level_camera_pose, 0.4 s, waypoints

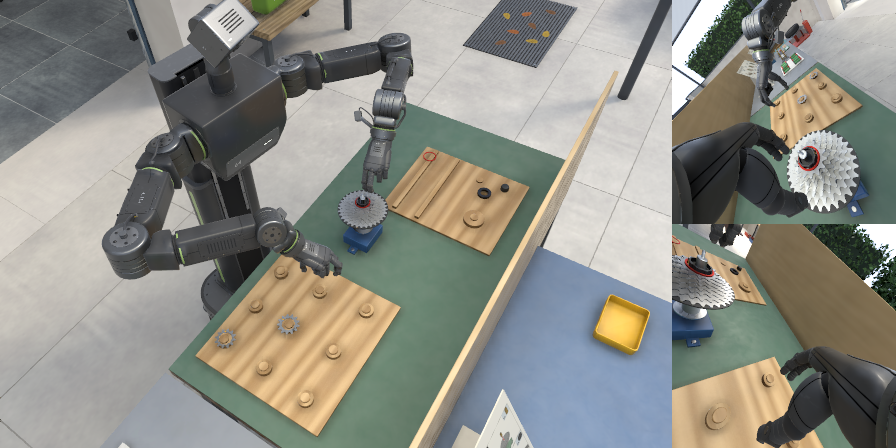R -86 1096 739, 1 100 0, 100 -1 -9, 64, tips 12 1 104, 20 78 105, 5 78 105, -8 34 56, -18 33 50. L 50 1046 982, 2 100 -2, 33 1 94, 49, tips 13 -8 104, 20 -70 105, 5 -70 106, -8 -33 56, -18 -33 50. Base. Camera 1259, -3 78 63, 100 4 0
R478774435501600500600499491064t500500500i500500500m500500500r500500500l500500500 L512761495502600498533501594049t500500500i500500500m500500500r500500500l500500500 B500500500

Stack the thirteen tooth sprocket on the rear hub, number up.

R455803417502600500597498477064r500501500 L542762524501600500501500600049t500499500l500499499
